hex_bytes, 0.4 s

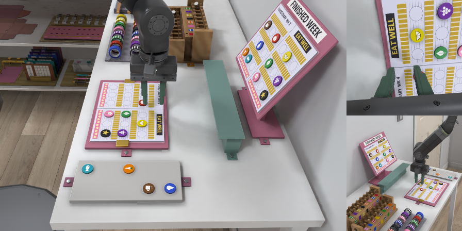R -28 514 650, 0 100 0, -100 0 -4, 32. Camera 564, 3 66 75, 100 -5 0

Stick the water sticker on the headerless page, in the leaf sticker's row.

BF076F7D9800800800B53
